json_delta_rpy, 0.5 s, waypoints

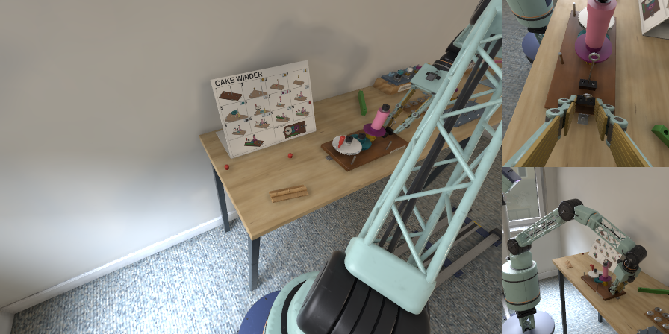R 449 -733 52, 0 48 -88, 100 -1 0, 38. Base. Camera 51 174 608, 61 -31 -73, -46 -89 0

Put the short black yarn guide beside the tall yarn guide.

{"arm": {"position": {"x": 0.0, "y": 0.0, "z": -0.5}, "rotation": {"roll": -0.1, "pitch": 0.0, "yaw": 0.0}, "grip": 0.28}}
